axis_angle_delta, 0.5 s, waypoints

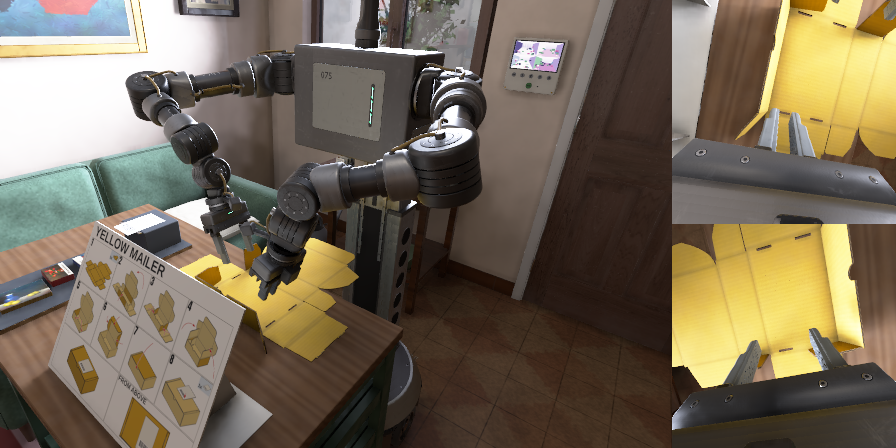R 430 -106 94, 0 34 -94, 100 -1 0, 68. L 505 72 100, 0 -38 -93, -100 0 0, 16. Base. Camera 997 584 629, -73 -51 -46, -58 81 4

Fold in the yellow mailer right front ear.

right position: 3.8 5.1 -6.6; rotation: 1.00 -0.02 0.01 4.8; gripper: 7.9
left position: 8.1 2.3 -4.2; rotation: 1.00 -0.01 -0.01 13.0; gripper: 3.0
base: 0.0 0.0 0.0
